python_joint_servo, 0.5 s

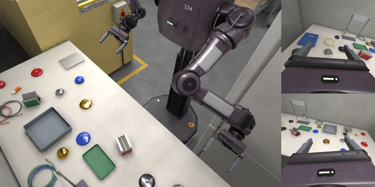R joints 37 98 -140 134 80 7 -143, 276 -342 293, 95 10 -28, 16 -97 20, 110. L joints 63 -9 124 108 41 -113 24, 392 453 219, 97 -1 -26, 2 -99 12, 110. Torso joints 833. Base. Camera 809 394 1028, -44 -40 -80, -68 73 1
right.servo_j([0.638, 1.709, -2.436, 2.336, 1.392, 0.120, -2.500])
right.gripper.move(0.110)
left.servo_j([1.102, -0.151, 2.160, 1.878, 0.709, -1.965, 0.416])
left.gripper.move(0.110)
torso.move(0.833)
base.move(0.000, 0.000, 0.000)

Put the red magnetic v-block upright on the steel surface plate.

right.servo_j([0.640, 1.758, -2.374, 2.376, 1.269, 0.100, -2.535])
left.servo_j([1.125, -0.171, 2.139, 1.887, 0.731, -1.899, 0.441])
